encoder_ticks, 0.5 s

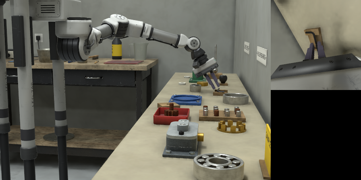R joints -81 105 112 72 57 45 116, 770 459 901, 51 -2 -86, -86 9 -51, 12. Torso joints 619. Base. Camera 738 -1409 1167, -18 97 -16, 98 18 0
1124,3240,3324,2873,2694,2564,3370,12,619,0,0,2048

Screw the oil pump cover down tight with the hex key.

1085,3317,3258,2888,2656,2647,3366,50,619,0,0,2048
